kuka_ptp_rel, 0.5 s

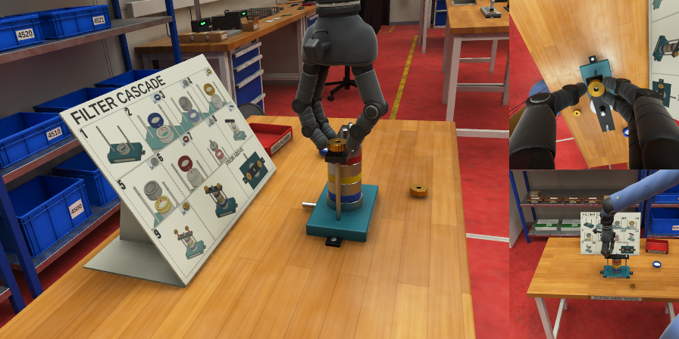R joints 129 8 -141 94 -43 35 -138, 828 -32 1016, 0 1 -100, 66 -75 -1, 26, tips 0 -24 176, 15 23 178, -15 26 178. Torso joints 657. Base. Camera 1040 574 1254, -11 -90 -41, -98 16 -9

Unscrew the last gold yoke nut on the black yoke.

PTP_REL {A1 -4.85, A2 4.03, A3 9.17, A4 -1.77, A5 -11.69, A6 -3.82, A7 51.10}
GRIP(32.2)
SET_thumb({thumb_x 0.0, thumb_y -2.4, thumb_z 0.1})
SET_index({index_x 0.0, index_y 1.4, index_z 0.1})
SET_middle({middle_x 0.0, middle_y 0.4, middle_z -0.3})
